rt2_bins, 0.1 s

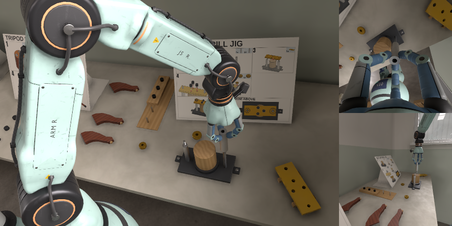R 306 -294 202, 0 -1 -100, -87 -50 0, 17, tips 0 -19 146, 14 7 146, -14 7 146. Base. Camera -183 -424 904, 57 33 -75, 31 -93 -17

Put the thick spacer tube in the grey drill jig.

0 128 127 118 128 128 128 250 128 128 128 128 128 128 128 128 128 128 128 128
